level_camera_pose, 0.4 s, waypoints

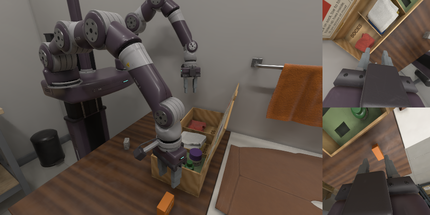R 22 390 346, 2 100 1, 64 -1 -77, 47. L 157 258 798, 2 98 -21, -100 1 -9, 37. Base. Camera 532, 0 41 91, 100 1 0
R506598336502600501564499423047 L539564449502598479400501491037 B500500500

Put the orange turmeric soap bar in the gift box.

R504614332500600499586499449047
